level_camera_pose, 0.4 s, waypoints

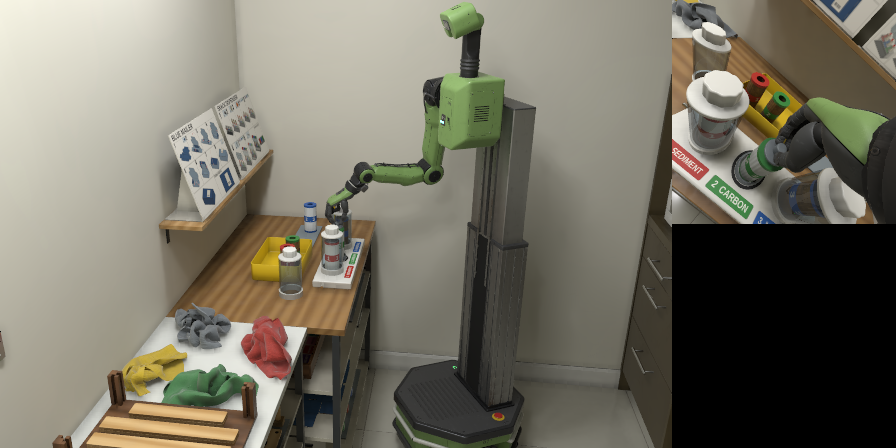R -1 959 2458, 0 100 0, -100 0 -2, 10, tips 15 33 124, 23 59 125, 7 58 124, -10 43 56. Base. Camera 1141, 0 37 93, 100 1 0
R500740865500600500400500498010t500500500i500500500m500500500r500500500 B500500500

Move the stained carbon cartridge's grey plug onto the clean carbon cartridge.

R500747865500600500400500497000t502509498i499495498m500498499
